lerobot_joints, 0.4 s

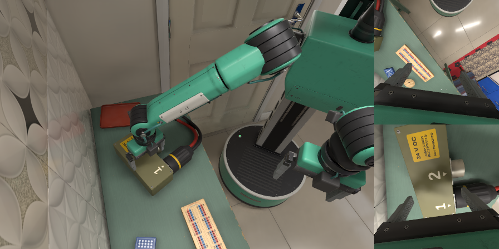R joints 122 -2 138 87 48 52 54, 610 -503 913, 3 -2 -100, -93 37 -4, 110. L joints 115 4 -94 69 -66 97 -114, 605 -70 1145, 0 0 -100, 0 100 0, 110. Torso joints 574. Camera 892 -259 1624, -54 -21 -82, -42 90 5
{"right_j1.pos": 121.8, "right_j2.pos": -1.7, "right_j3.pos": 137.7, "right_j4.pos": 87.4, "right_j5.pos": 48.0, "right_j6.pos": 51.6, "right_j7.pos": 54.4, "right_grip.pos": 100, "left_j1.pos": 114.9, "left_j2.pos": 4.1, "left_j3.pos": -93.5, "left_j4.pos": 69.4, "left_j5.pos": -66.3, "left_j6.pos": 97.0, "left_j7.pos": -114.0, "left_grip.pos": 100, "t1.pos": 574.5}

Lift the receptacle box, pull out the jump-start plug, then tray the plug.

{"right_j1.pos": 114.7, "right_j2.pos": -4.2, "right_j3.pos": 133.8, "right_j4.pos": 85.2, "right_j5.pos": 57.0, "right_j6.pos": 52.9, "right_j7.pos": 50.5, "right_grip.pos": 100, "left_j1.pos": 114.9, "left_j2.pos": 4.1, "left_j3.pos": -93.5, "left_j4.pos": 69.4, "left_j5.pos": -66.3, "left_j6.pos": 97.1, "left_j7.pos": -113.9, "left_grip.pos": 100, "t1.pos": 574.2}
